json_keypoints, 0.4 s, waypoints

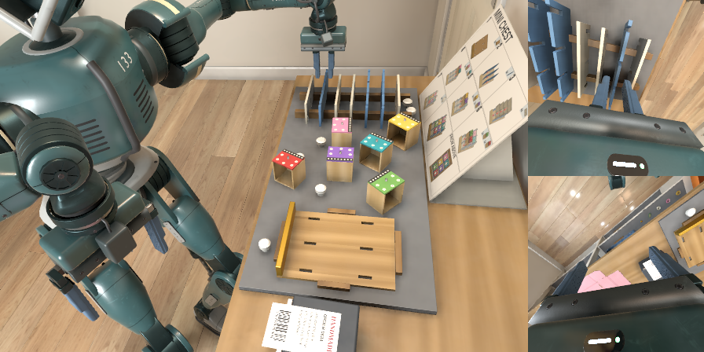R 373 -195 258, 0 0 -100, 0 100 0, 110. L 220 560 128, 1 -1 -100, -91 -40 0, 24. Base. Camera 749 -303 706, -50 54 -68, 79 60 -11
{"right": {"points": [373.3, -194.8, 377.5, 373.2, -259.8, 257.5, 373.3, -129.8, 257.5]}, "left": {"points": [219.3, 561.5, 248.3, 200.4, 551.7, 128.2, 240.3, 569.3, 128.4]}, "base": [0.0, 0.0, 0.000]}

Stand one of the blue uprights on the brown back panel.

{"right": {"points": [373.6, -194.8, 377.4, 373.5, -259.8, 257.4, 373.6, -129.8, 257.5]}, "left": {"points": [215.3, 561.9, 194.7, 196.2, 553.1, 74.6, 235.8, 571.2, 74.9]}, "base": [-0.1, 0.0, 0.000]}
